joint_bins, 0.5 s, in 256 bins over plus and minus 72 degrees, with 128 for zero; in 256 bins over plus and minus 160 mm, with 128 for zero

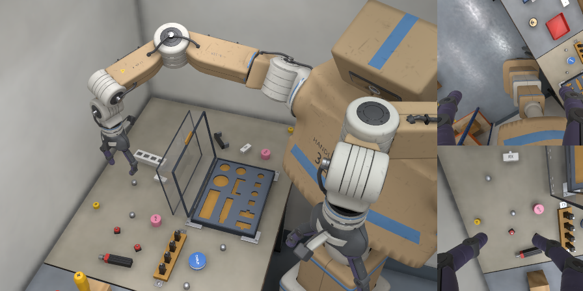R joints 113 63 -133 70 -72 17 -10, 363 -578 224, -1 1 -100, -27 96 1, 60, tips 0 -39 146, 0 38 147. L joints 160 -7 -146 71 -61 84 -117, 378 143 582, 2 0 -100, 0 -100 0, 126, tips 0 75 146, 0 -74 147. Torso joints 627. Base. Camera 766 337 1275, -46 -53 -71, -75 66 -1

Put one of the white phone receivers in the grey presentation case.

92 152 144 130 149 117 103 120 128 128 128 128 128 128 128 128 128 128 128 128 128 255 128 128 128 128 128 128 128 128 128 128
